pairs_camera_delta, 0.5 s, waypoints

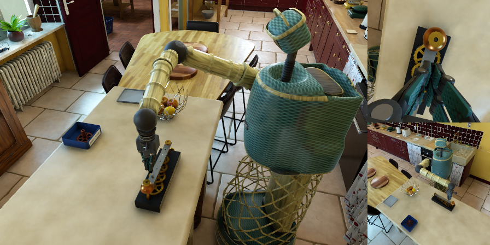R -141 173 1138, 0 80 60, -97 -16 20, 5. Base. Camera 1037, 0 -79 -61

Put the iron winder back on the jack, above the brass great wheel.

position x=+4 y=+8 z=+6 rotation rx=-0.2 ry=+0.7 rz=+0.4 grip=-5 | base forward=+0 left=+0 turn_left=+0.0
